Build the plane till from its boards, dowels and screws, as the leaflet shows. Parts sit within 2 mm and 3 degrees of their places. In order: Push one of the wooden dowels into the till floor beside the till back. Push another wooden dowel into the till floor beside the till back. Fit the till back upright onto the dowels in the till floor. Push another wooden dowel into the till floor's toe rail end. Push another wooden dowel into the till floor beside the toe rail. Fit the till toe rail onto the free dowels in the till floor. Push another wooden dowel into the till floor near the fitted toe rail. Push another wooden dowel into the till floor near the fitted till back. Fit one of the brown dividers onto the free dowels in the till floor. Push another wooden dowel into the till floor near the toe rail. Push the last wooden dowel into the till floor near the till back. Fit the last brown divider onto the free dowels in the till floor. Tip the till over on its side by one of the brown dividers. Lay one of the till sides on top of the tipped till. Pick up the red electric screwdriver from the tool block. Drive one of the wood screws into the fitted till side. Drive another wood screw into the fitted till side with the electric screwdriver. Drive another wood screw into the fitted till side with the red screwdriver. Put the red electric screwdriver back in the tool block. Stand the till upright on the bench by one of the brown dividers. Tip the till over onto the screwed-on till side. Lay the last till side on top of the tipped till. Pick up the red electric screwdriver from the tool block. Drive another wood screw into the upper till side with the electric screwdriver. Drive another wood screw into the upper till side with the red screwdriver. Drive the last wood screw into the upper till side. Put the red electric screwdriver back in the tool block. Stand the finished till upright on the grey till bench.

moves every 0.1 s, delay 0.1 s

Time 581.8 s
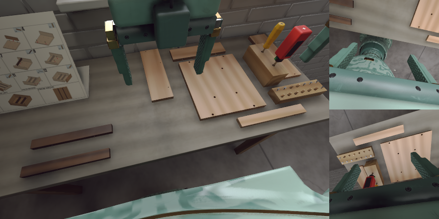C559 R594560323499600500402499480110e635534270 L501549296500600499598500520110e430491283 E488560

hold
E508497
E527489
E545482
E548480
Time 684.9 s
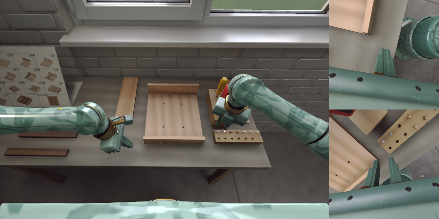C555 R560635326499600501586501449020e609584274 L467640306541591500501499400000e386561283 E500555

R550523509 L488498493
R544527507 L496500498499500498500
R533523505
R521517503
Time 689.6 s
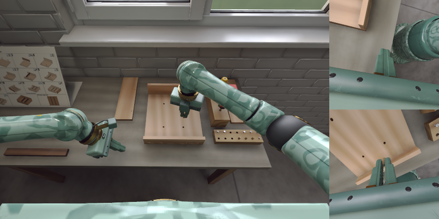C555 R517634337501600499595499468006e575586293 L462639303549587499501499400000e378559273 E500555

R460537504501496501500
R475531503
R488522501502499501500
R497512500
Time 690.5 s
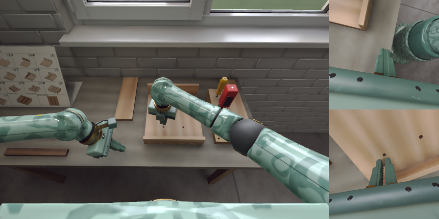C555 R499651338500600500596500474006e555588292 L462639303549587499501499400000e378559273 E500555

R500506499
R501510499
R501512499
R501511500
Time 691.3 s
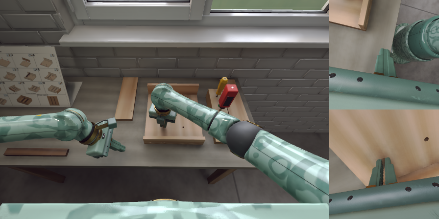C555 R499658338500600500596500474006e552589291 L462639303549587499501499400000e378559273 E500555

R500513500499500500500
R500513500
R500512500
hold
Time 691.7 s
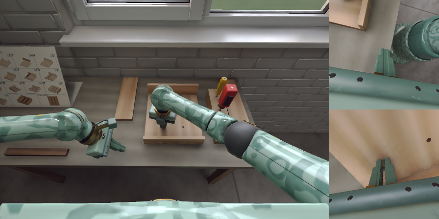C554 R498660339500600500596500474007e550589291 L462639303549587499501499400000e377559273 E500555

hold
R500508499
hold
R500507499
R500505499
R500503499
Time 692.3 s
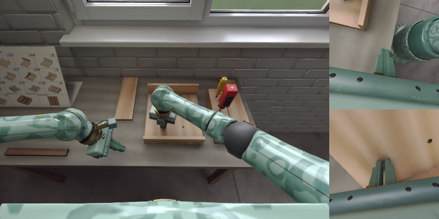C555 R499661339500600500597500474006e550589291 L462639303549587499501499400000e377559273 E500555

R500499499
R500495499500500500514
R500489499
R500484499
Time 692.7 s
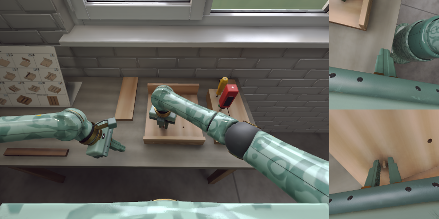C555 R499659338500600500597500474020e552589290 L462639303549587499501499400000e378559272 E500555

R500485499
R500487500
R500492500
R500497500
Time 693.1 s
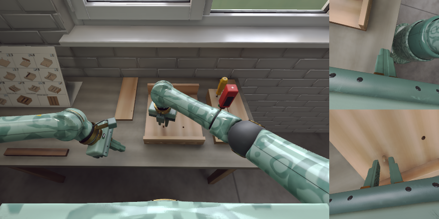C555 R499654338500600500596500474020e554589291 L462639303549587499501499400000e378559273 E500555

hold
hold
B501500500
B504501500
B509503500
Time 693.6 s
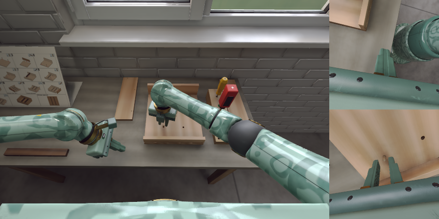C555 R499653338500600500596500474020e553589291 L462639303549587499501499400000e377559273 E500555

B513505499
B517506499
B521508499
B524509500
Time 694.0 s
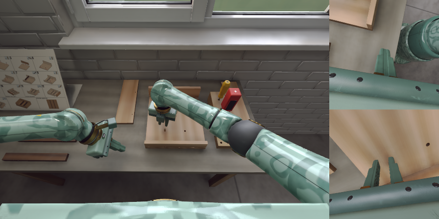C555 R499654338500600500596500474020e553589291 L462639303549587499501499400000e377559273 E500555

B526509499
B527509499
B528510499
B528510499
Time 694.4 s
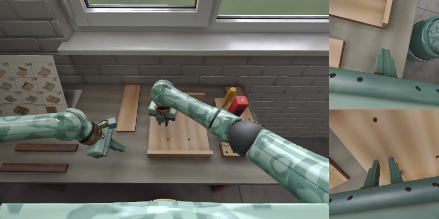C555 R499654338500600500596500474020e554589290 L462639303549587499501499400000e378559271 E500555

B527509499
B526509499
B523509499
B520507499
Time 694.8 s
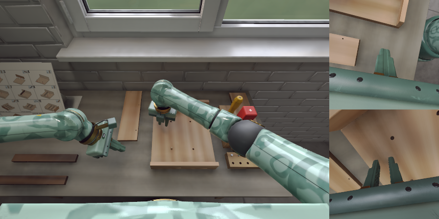C555 R499654338500600500596500474020e554589290 L462639303549587499501499400000e378559271 E500555

B516506500
B512504500
B508503500
hold
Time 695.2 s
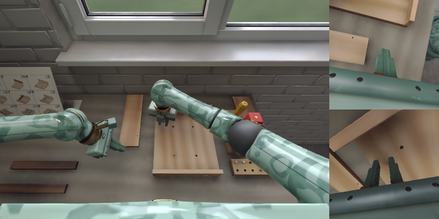C555 R499654338500600500596500474020e554589290 L462639303549587499501499400000e378559272 E500555

hold
hold
R502489499
R503478498500501500500
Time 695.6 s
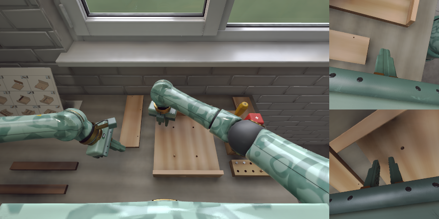C555 R499653338500600500596500474020e553589291 L462639303549587499501499400000e377559273 E500555

R508463496500502500500
R514452492500502500500
R525449487500503500500
R534455482499504500500
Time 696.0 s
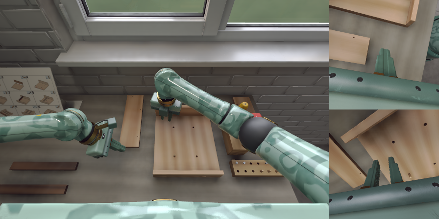C555 R503637336500600501596501471020e561588293 L462639303549587499501499400000e378559273 E500555

R545464477499504500500
R552474472499503499500
R557484469499503499500
R558491468499504500500
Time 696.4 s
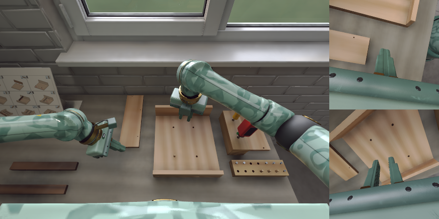C555 R522623326500600502594501466020e582584292 L462639303549587499501499400000e377559273 E500555

R559494467498504500500e558493469
R559495468498503500500e554491463
R560497468499503499500e553487458
R559497468499503499500e551483453
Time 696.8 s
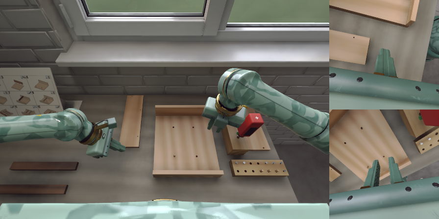C555 R547620314499600501592501461020e607581280 L462639303549587499501499400000e377559273 E500555

R559498467499503499500
R559500468499503500500
R558505468499504500500
R556512470499504499500
